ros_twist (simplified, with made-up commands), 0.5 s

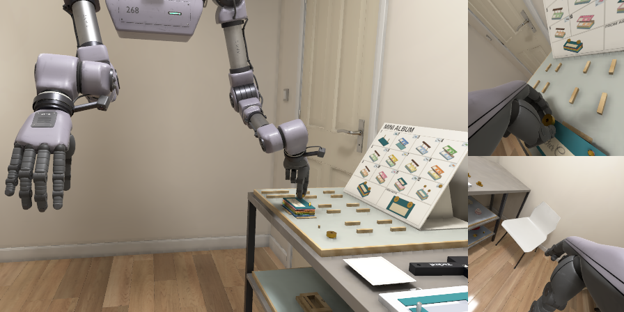R 607 -172 992, 0 0 -100, 100 0 0, 96, tips 15 -12 123, 26 105 124, 5 106 125, -16 106 122, -40 102 103. L 196 445 865, 0 0 -100, 84 -54 0, 17, tips 15 -31 124, 22 -64 125, 5 -62 124, -12 -43 56, -28 -40 51. Base. Camera 1258 -31 1154, -96 23 -15, 23 97 3

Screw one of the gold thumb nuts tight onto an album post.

right_twist: {linear: {x: 0.000, y: 0.000, z: 0.000}, angular: {x: 0.00, y: 0.00, z: 0.00}}
right_gripper: {position: 0.096}
right_thumb: {thumb_x: 0.000, thumb_y: 0.000, thumb_z: 0.000}
right_index: {index_x: 0.000, index_y: 0.000, index_z: 0.000}
right_middle: {middle_x: 0.000, middle_y: 0.000, middle_z: 0.000}
right_ring: {ring_x: 0.000, ring_y: 0.000, ring_z: 0.000}
right_little: {little_x: 0.000, little_y: 0.000, little_z: 0.000}
left_twist: {linear: {x: -0.001, y: -0.002, z: 0.001}, angular: {x: -0.01, y: 0.00, z: -2.17}}
left_gripper: {position: 0.002}
left_thumb: {thumb_x: 0.000, thumb_y: -0.003, thumb_z: 0.000}
left_index: {index_x: 0.000, index_y: 0.002, index_z: -0.002}
left_middle: {middle_x: 0.000, middle_y: 0.002, middle_z: 0.000}
left_ring: {ring_x: 0.000, ring_y: 0.000, ring_z: 0.000}
left_little: {little_x: 0.000, little_y: 0.000, little_z: 0.000}
cmd_vel: {linear: {x: 0.000, y: 0.000}, angular: {z: 0.000}}
